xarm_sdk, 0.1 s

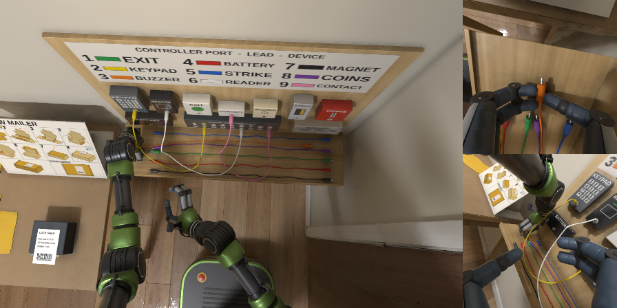R 498 189 173, 75 63 -21, 57 -44 69, 48, tips 0 -33 130, 12 32 131, -12 32 131. L 679 350 9, 0 0 -100, 100 8 0, 6, tips 0 13 129, 12 -11 131, -12 -8 130. Base. Camera 394 -37 1268, 22 3 -98, 5 -100 -2
right.set_servo_cartesian([498.0, 189.4, 173.4, 106.9, -43.7, 118.3])
right.set_gripper_position(325)
right.move_thumb(0.0, -33.4, 129.7)
right.move_index(11.5, 31.9, 130.6)
right.move_middle(-11.5, 31.9, 130.6)
left.set_servo_cartesian([679.0, 349.7, 9.4, -179.9, -0.1, 94.6])
left.set_gripper_position(41)
left.move_thumb(0.0, 13.4, 128.7)
left.move_index(11.5, -11.4, 130.6)
left.move_middle(-11.5, -8.3, 129.9)
base.move(0.0, 0.0, 0.0)

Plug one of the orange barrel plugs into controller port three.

right.set_servo_cartesian([497.9, 189.3, 173.5, 106.8, -43.7, 118.3])
right.move_thumb(0.0, -33.6, 129.8)
right.move_index(11.5, 32.5, 130.5)
right.move_middle(-11.5, 31.8, 131.1)
left.set_servo_cartesian([669.7, 351.6, 30.8, -180.1, -3.4, 93.1])
left.set_gripper_position(0)
left.move_thumb(0.0, 10.9, 126.9)
left.move_index(11.5, -9.6, 129.5)
left.move_middle(-11.5, -7.7, 129.4)
